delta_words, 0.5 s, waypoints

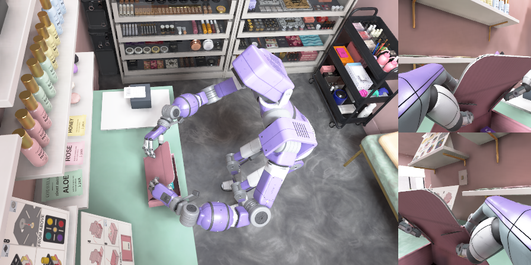R -101 1211 638, 6 62 -78, -78 -46 -42, 3, tips 15 38 123, 21 56 125, 4 56 124, -13 61 121. L -72 1211 510, -22 65 73, 88 46 -14, 6, tips 15 -37 124, 21 -59 124, 3 -58 125, -13 -56 121. Base. Camera 2180, 7 84 54, 100 -8 0

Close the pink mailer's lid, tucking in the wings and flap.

R right 12 down 15 away 4 ccw 2 tipleft 9 close 3t498514494i500489496m500496498r500499500 L right 14 down 17 away 2 tipnear 4 cw 2 tipleft 8 close 6t498486495i499510497m501509497r500502499
